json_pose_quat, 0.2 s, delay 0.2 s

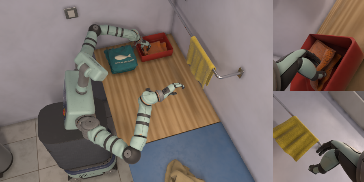R 640 -178 1171, 78 13 -62, 61 10 79, 42, tips 13 12 105, 18 67 105, 4 67 105. L 625 483 838, 4 11 -99, -99 12 -3, 23, tips 12 -21 104, 18 -57 105, 3 -57 105. Base. Camera 249 -884 2265, 12 56 -82, 98 -22 0
{"right": {"position": [0.640, -0.178, 1.171], "rotation": [0.285, 0.582, 0.685, 0.334], "gripper": 0.042, "thumb": [0.013, 0.012, 0.105], "index": [0.018, 0.067, 0.105], "middle": [0.004, 0.067, 0.105]}, "left": {"position": [0.625, 0.483, 0.838], "rotation": [0.053, -0.664, 0.746, 0.026], "gripper": 0.023, "thumb": [0.012, -0.021, 0.104], "index": [0.018, -0.057, 0.105], "middle": [0.003, -0.057, 0.105]}, "base": [0.000, 0.000, 0.000]}

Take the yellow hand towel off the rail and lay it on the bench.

{"right": {"rotation": [0.284, 0.582, 0.684, 0.334], "thumb": [0.012, 0.011, 0.104]}, "left": {"position": [0.626, 0.483, 0.849], "gripper": 0.034, "thumb": [0.013, -0.015, 0.104], "index": [0.018, -0.063, 0.105], "middle": [0.003, -0.064, 0.105]}}
